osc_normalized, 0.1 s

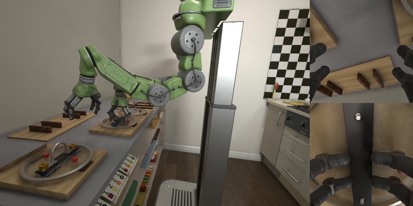R 447 114 43, 5 1 -100, -100 0 -5, 24, tips 18 -21 130, 18 19 131, -18 20 130, -18 -20 131. L 518 337 150, 32 -13 -94, 39 92 0, 96, tips 18 56 146, 18 -56 146, -18 -55 147, -18 56 147. Base. Camera 71 898 344, 20 -96 -22, -98 -21 3

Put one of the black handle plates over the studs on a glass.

[0.000, 0.000, -0.002, 0.000, 0.000, 0.000, 0.85, 0.000, -0.016, 0.006, 0.000, 0.028, 0.009, 0.000, 0.025, 0.009, 0.000, -0.031, 0.013, 0.000, 0.000, 0.000, 0.000, 0.000, 0.000, -0.52, 0.000, 0.000, 0.000, 0.000, 0.000, 0.000, 0.000, 0.000, 0.000, 0.000, 0.000, 0.000, 0.000, 0.000, 0.000]
